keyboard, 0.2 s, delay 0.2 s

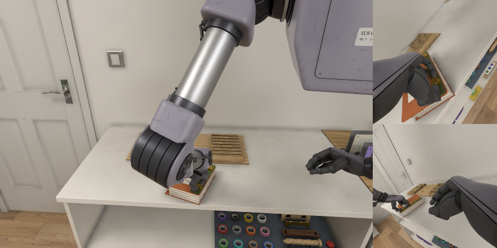R 391 496 635, -85 53 3, -8 -20 98, 4, tips 15 37 125, 21 57 125, 5 57 125, -12 57 122, -30 58 110. L 35 639 714, -1 100 1, -48 0 -88, 7, tips 14 -30 108, 22 -59 110, 5 -45 63, -12 -43 56, -28 -40 51. Base. Camera 690, -1 46 89, 100 2 0

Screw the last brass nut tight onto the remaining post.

L> x7
